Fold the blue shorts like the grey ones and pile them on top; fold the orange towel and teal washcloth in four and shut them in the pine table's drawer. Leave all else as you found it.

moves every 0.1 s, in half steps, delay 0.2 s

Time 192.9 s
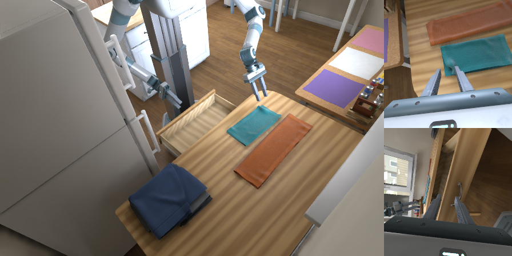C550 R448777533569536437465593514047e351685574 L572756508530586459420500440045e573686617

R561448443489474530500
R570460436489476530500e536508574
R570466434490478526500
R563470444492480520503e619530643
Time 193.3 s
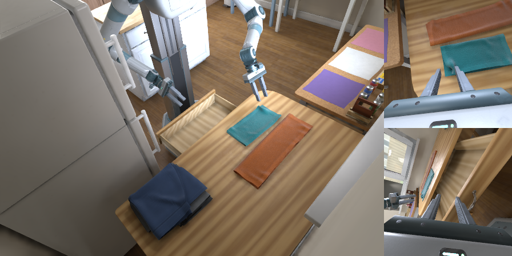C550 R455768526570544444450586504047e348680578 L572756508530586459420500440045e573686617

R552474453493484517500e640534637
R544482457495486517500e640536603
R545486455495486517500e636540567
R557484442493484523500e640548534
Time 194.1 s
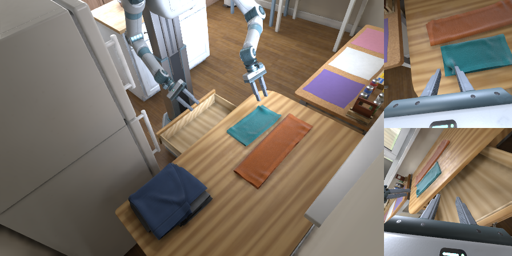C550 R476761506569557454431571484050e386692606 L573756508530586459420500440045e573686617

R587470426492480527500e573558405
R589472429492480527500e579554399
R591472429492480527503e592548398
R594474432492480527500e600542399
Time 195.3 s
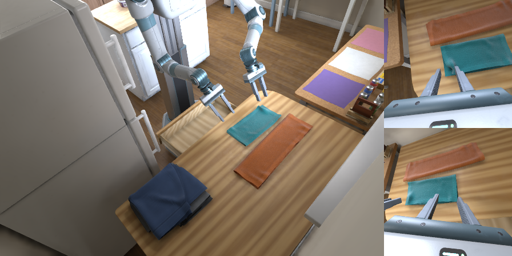C550 R524748469549580466419529449060e435712554 L573756508530586459420500440045e573686617

R595470435495488515500
R597470436495488515500
R597470436495488515500
R597472436495488515500
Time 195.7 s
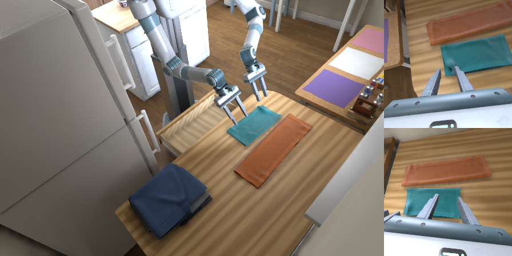C550 R540744458544584467420520443060e451707537 L573756508530586459420500440045e573686617

R596472437495488515503
R596472437495488515500
R598470438493486515500
R598470438493486515500
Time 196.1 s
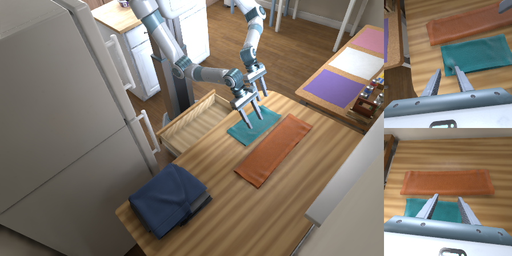C550 R557740447538587468423511437063e466697523 L573756508530586459420500440045e573686617

R593470441495488515500
R580474449496490513500
R562480462497492510500
R536488479
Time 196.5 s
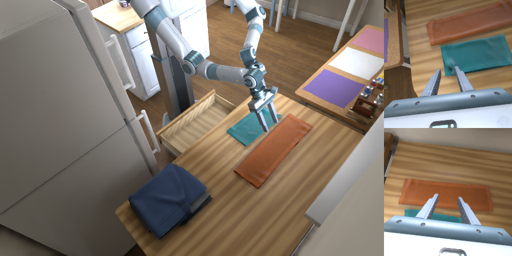C550 R573736437532589468427502432063e482681509 L573756508530586459420500440045e573686617

R515492492
R502494499
hold
hold
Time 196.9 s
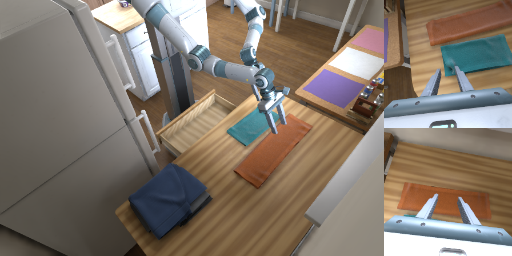C550 R577735434531590468428500430063e487675506 L573756508530586459420500440045e573686618

hold
R498500501
R498504501e505500497 Le506502495
R496512501e505508497 L498496501e507508496
R498522501e505518497 Le509514497
R498530501e504524495 Le512522495
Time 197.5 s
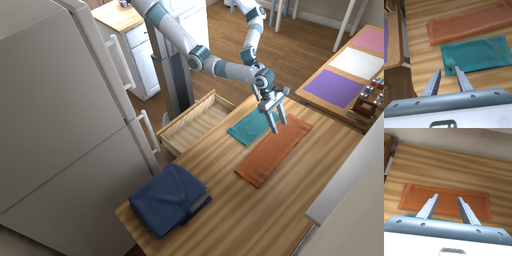C550 R578735434531590468428500430063e487676506 L573756508530586459420500440045e574687617

R498536501e504532495 Le512528495
R498542501e504538495 Le514532494
R498546501e503544497 Le516534495
R498550501e505546497 Le517536493
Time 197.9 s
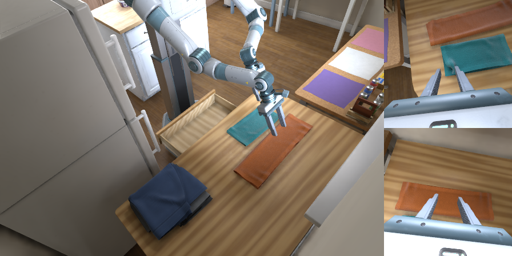C550 R577741434531590468428500430063e487681506 L573756508530586459420500440045e576691617

R498550501e505548497 Le517538493
R498550501e504546495 Le515536492
R498548501e504544495 Le515536492
R496544501e504540495 Le513532491
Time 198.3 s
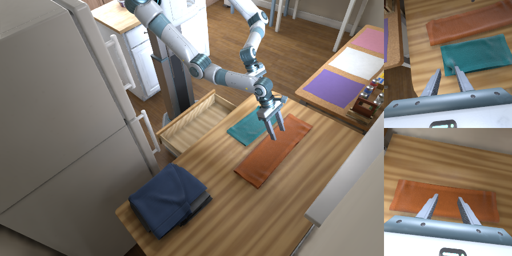C550 R578750434531590468428500430063e487690506 L573756509530586459420500440045e579697617

R496538501e503534497 L498498499e511528491
R498530501e505528497 Le509524492
R498522501e506518495
R498514501e506510495 L498500501
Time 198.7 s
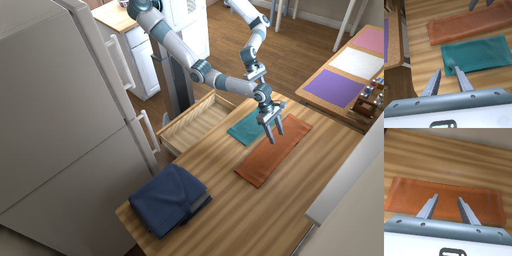C550 R577757434531590468428500430063e487697506 L573756508530586459420500440045e581702616

hold
hold
hold
R498518499
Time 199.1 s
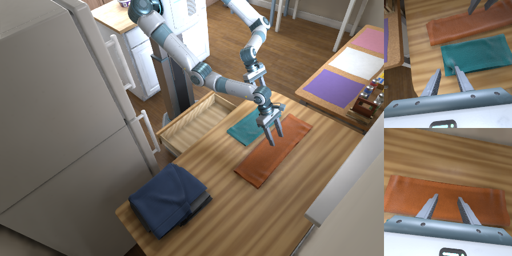C550 R577760434531590468428500430063e487700506 L573756509530586459420500440045e581704616

R497538497
R497554497
R497556497
R496548499498500499500
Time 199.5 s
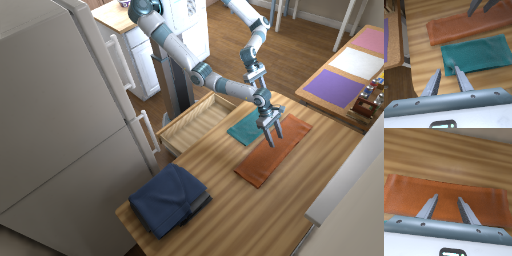C550 R577765434531590468428500430063e487699505 L573756509530586459420500440045e581704616

R496538501
R498524501
R498514501
R498508501500500500497
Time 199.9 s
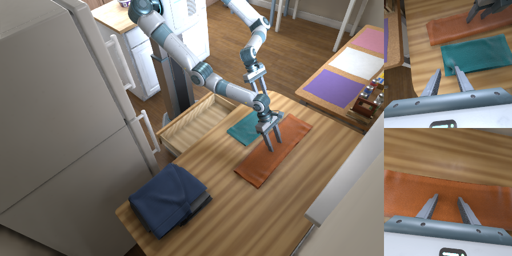C550 R577772434531590468428500430063e488698505 L573756508530586459420500440045e581704616

R498506501500500500496
hold
hold
hold
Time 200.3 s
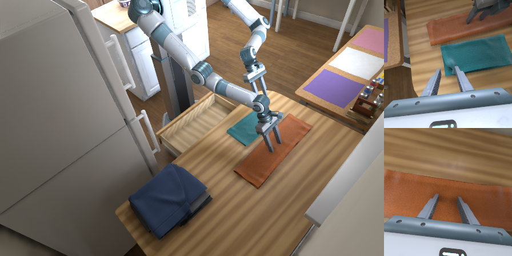C550 R578772433531589467428500430059e488697505 L573756509530586459420500440045e581704616

R496504501502500501503
hold
hold
R495504503
hold
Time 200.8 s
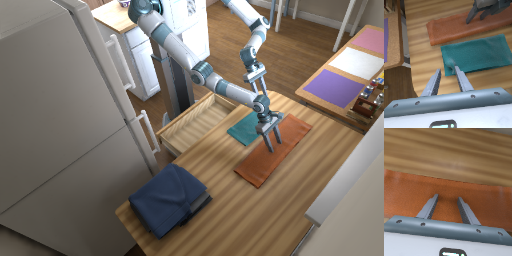C550 R578772433531590468428500430062e488697504 L573756509530586459420500440045e581704616

hold
R497504503500500500493
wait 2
R495504503
R495504503500500500492
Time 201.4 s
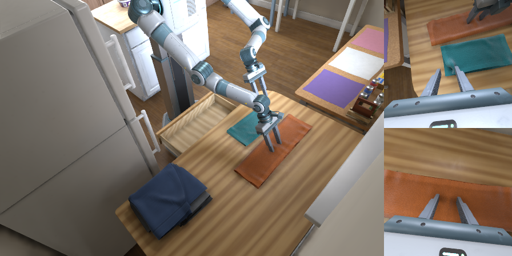C550 R578772433531589468428500430055e488697504 L573756509530586459420500440045e581704616

hold
hold
hold
R495504503500500500492
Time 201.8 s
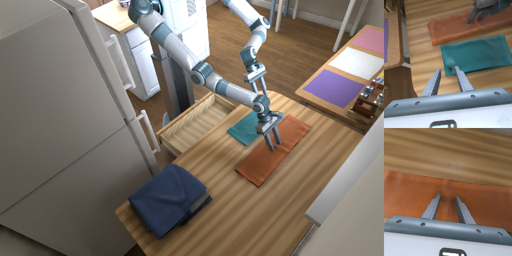C550 R578772433531589468428500430047e488698505 L573756509530586459420500440045e581704616

hold
hold
hold
R495504503501500502493
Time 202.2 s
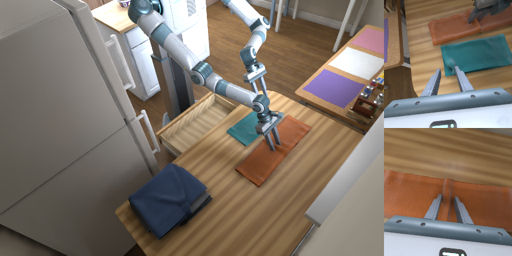C550 R578772433532589467428500430040e488698505 L573756509530586459420500440045e581704616

hold
hold
hold
hold
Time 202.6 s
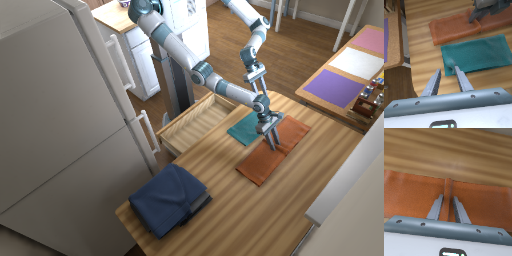C550 R578772433531589468428499430033e488697505 L573756509530586459420500440045e581704616

R495504503500500500492
hold
hold
hold
R496504501502502501493
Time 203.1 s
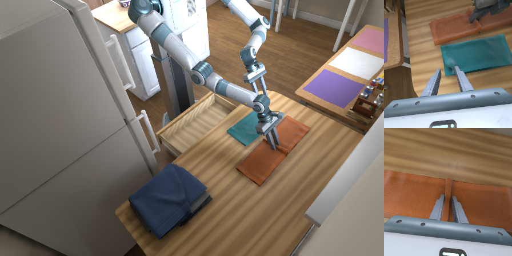C550 R578772433531589467428499430025e488698505 L573756509530586459420500440045e581704616

hold
hold
R495504503500500500500
hold
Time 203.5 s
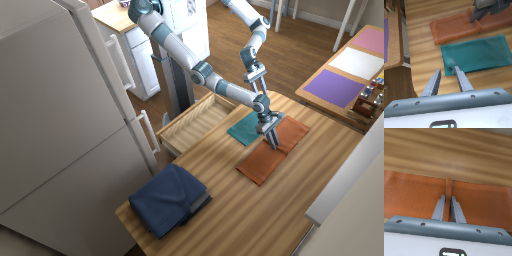C550 R578772433531589468428500431019e488697504 L573756509530586459420500440045e581704616

R495504503500500500491
R495504503500500500491
R495504503500500500493
R496504501500500500493
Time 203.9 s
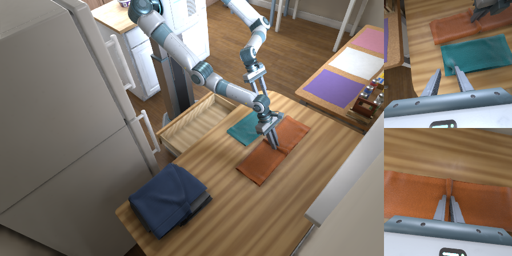C550 R578772433531589467428500431014e488697505 L573756509530586459420500440045e581704616

R496504501502500501494
R496504501502500501494
R495504503502500501495
hold
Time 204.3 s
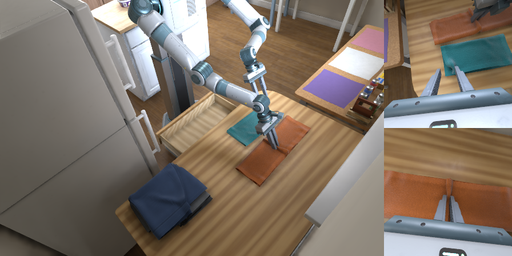C550 R578772433531589467428500431011e488697504 L573756509530586459420500440045e581704616

hold
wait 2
R495498503e506484494 L498500499e498494499
R495490503e506476494 Le496490501
R496480501e506466494 Le493484502
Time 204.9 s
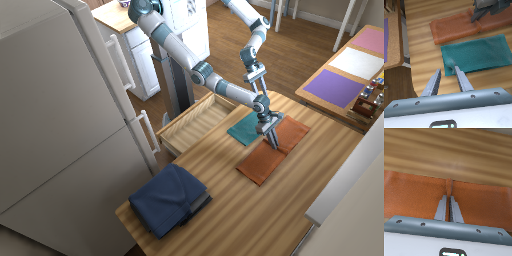C550 R578772433531589468428500430011e488697504 L573756509530586459420500440045e581704616

R498468501e506458495 L498500501e491478503
R498458501e506450495 Le489472503
R497452503e506444495 Le486468504
R497448503e506440495 Le484464504
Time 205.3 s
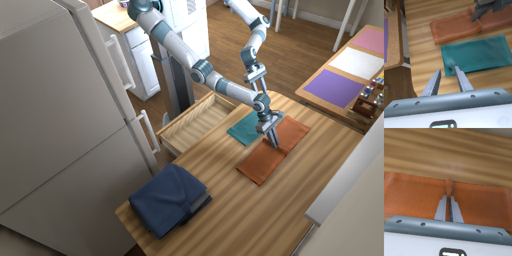C550 R578769433531590468428500430011e488693504 L573756508530586459420500440045e580701616

R498446501e506438495 Le485462502
R498444501e506438495 Le485462502
R498444501e506438495 Le483462501
R496444501e506438495 Le483462501
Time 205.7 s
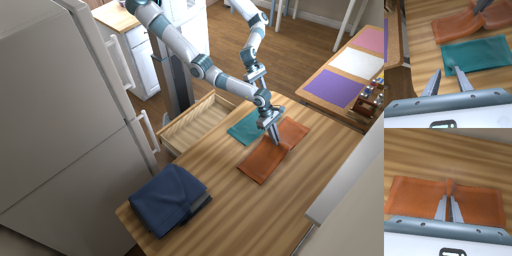C550 R578760433531590468428500430011e488684504 L573756508530586459420500441045e577695617

R496450501e506442495 Le484464499
R496454501e506446495 L498496501e486468498
R497462503e506454494 Le489474496
R498470501e506462494
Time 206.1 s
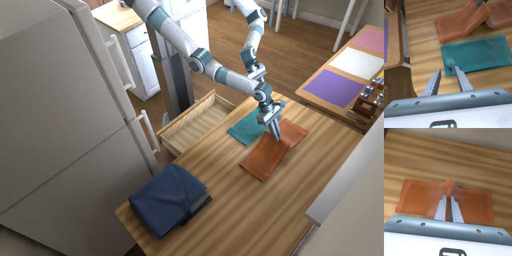C550 R577752433531590468428500431011e488676505 L573756508530586459420500440045e575689617

R498478501e506472494
Re506482495
hold
hold
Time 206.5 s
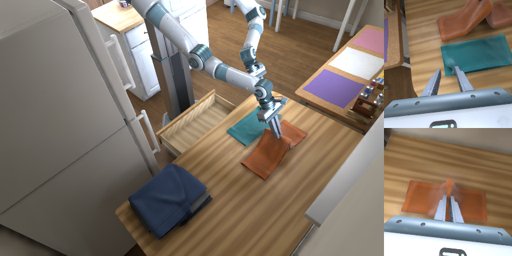C550 R577749433531590468428500430011e488672504 L573756509530586459420500440045e574686617

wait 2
R495482503
R495464503
R495440503
R497422503
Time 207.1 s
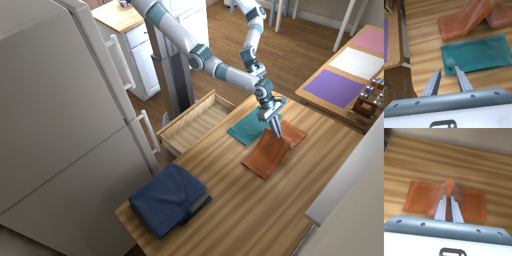C550 R577747433531590468428500430011e488673505 L573756508530586459420500440045e574686617

R494412505
R494408505
R494408505
R494406505
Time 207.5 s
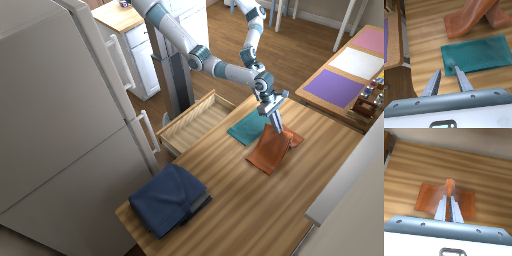C550 R577735434531590468428500430011e487675506 L573756508530586459420500440045e574686617

R494406506
R491406508
R488408513
R483412516
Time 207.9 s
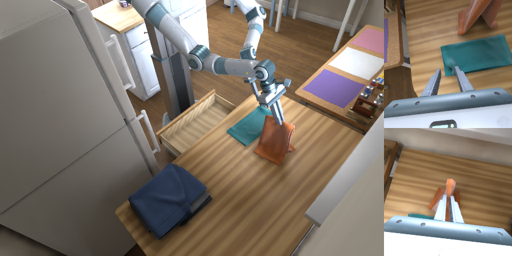C550 R577722434531590468428500430011e487675506 L573756508530586459420500440045e574686617

R483424516
R486440512
R489462509
hold
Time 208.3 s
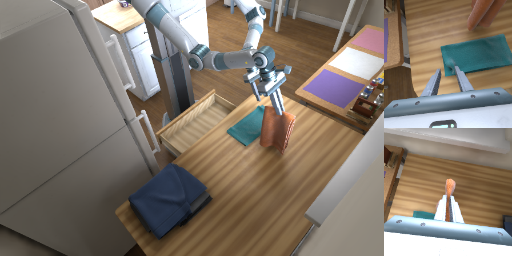C550 R575707437531590468428500430011e488674506 L573756508530586459420500440045e574686617

hold
hold
hold
hold
